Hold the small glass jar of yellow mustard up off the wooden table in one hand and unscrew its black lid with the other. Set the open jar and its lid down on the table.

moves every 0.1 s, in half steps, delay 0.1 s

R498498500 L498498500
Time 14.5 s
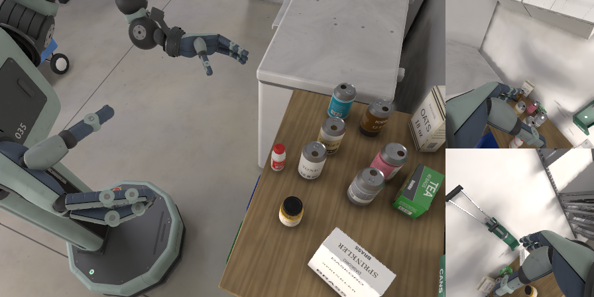C557 R468560290585515550544529415081t513490603i518589604m503590605r489590602e375547242 L491607377560518422423486437081t513510603i518411604m503411605r489410602e419548444

R500506502t500503501i500497501m500496500r500496500
R504520502498500500500t500505501i500495501m500495500r500495500
R512544505496500500500m500495500r500495500
R521568509494498498500t500505500i500495500m500495500r500495500
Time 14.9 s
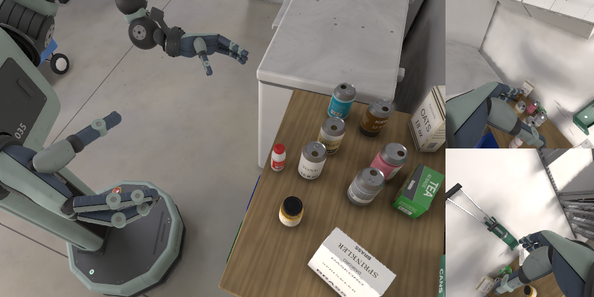C557 R469563290585515550544528415079t513493604i518585605m503586605r490586602e376548242 L491607377560519422423486437081t513510603i518411604m503411605r489410602e419548443

R531590512492498498500t500505501i500498500m500499500 L498500502
R535602512490498497500t500515501i500493501m500496500r500498500
R535606512490498499500t500502500i500499500m500499500
R533608512492498500500t500507500i500495500m500497500e574536510
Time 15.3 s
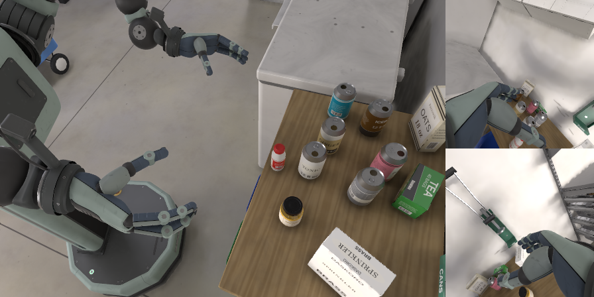C557 R476583292585517550546522414064t513504605i518579606m503582605r490582602e386550243 L491607377560519422423486437081t513510603i518411604m503411605r489410602e419548444

R533608514490498497500t500493499i500503499m499500500e574548506
R533606514490498497500m500501500
R533602514492498498500i500503500m500501500
R529592514492496498500
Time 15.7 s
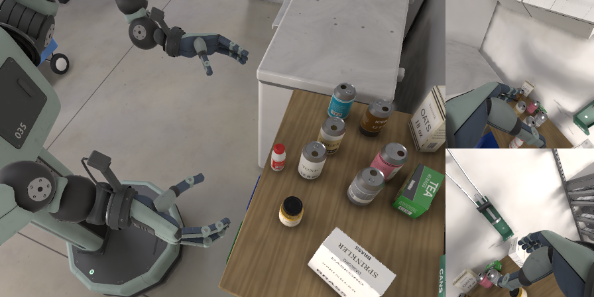C557 R484607295585520550547516413070t513499605i518581605m503581605r490582602e401559246 L491607377560519422423486437081t513510603i518411604m503411605r489410602e419548444

R527588512492496498500e541518524
R527588512492498498500e564488566
R531588512492498498500e581488595
R535594514492498498500e586516605
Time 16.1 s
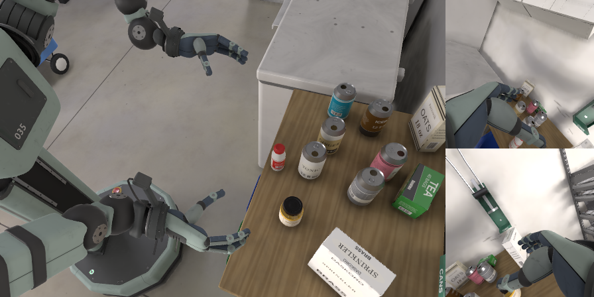C557 R489626297584522549548511413071t513498604i518581606m503581605r490582602e412564252 L491607377560519422423486437081t513510603i518411604m503411605r489410602e419548444

R535602516492498498500e579550591
R535604516492498498500e564576572
R537604514492498498500e549590553
R539596516494498500500e534596540
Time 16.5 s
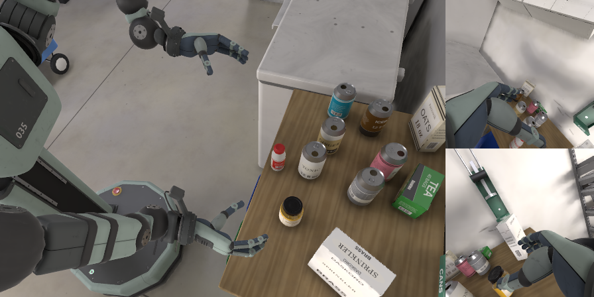C557 R498648300584524549549504413071t513498604i518581606m503581605r490582602e429573272 L491607377560519422423486437081t513510603i518411604m503411605r489410602e419548444

R539582518494498500500
R531554518
R523528515
R512510507
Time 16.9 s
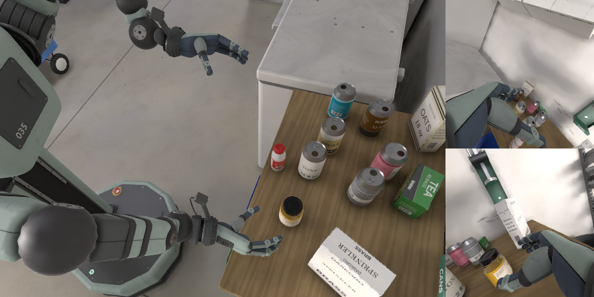C557 R507667304583526549551500414071t513498604i518581606m503581605r490582602e434590280 L491607377560519422423486437081t513510603i518411604m503411605r489410602e419548444

hold
hold
hold
hold
hold
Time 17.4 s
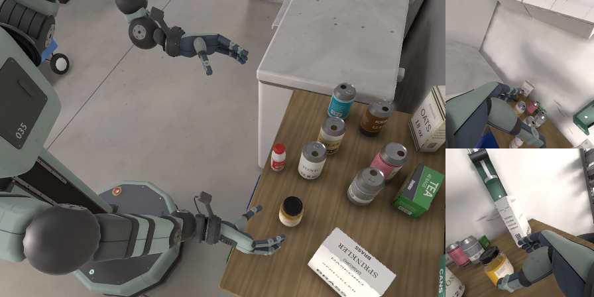C557 R508667305583526549550500414071t513498604i518581606m503581605r490582602e435593280 L491607377560518422423486437081t513510603i518411604m503411605r489410602e419548444

R496496500
hold
hold
hold
R506504502
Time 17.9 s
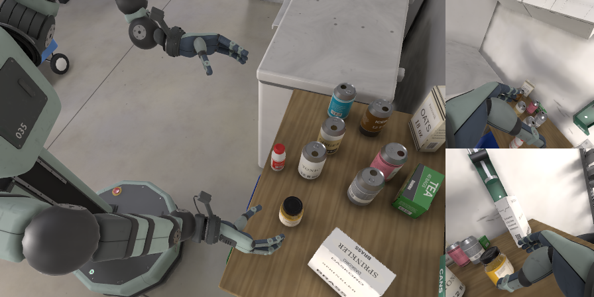C557 R508667305583526549550500414071t513498604i518581606m503581605r490582602e435592280 L491607377560518422423486437081t513510603i518411604m503411605r489410602e419548444

R518510507
R535518518
R550522529
R554518533500502500500
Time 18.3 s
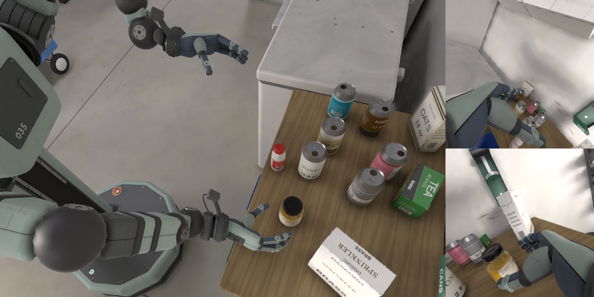C557 R514670307583526549550500414071t513498604i518581606m503581605r490582602e435597281 L491607377560519422423486437081t513510603i518411604m503411605r489410602e419548444

R548512529
R531504520
R515500511
R506498504
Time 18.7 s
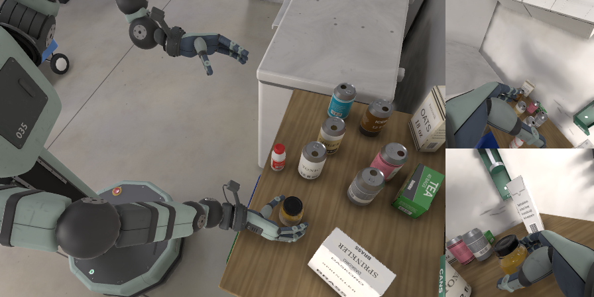C557 R523673313584526548550500413071t513498604i518581606m503581605r490582602e435605287 L491607377560519422423486437081t513510603i518411604m503411605r489410602e419548444

hold
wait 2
R500500500t500504500i500497500m500497500r500497500
R502502500t500505500i500496500m500495500r500495500
R502504500t500505500i500496500m500495500r500495500
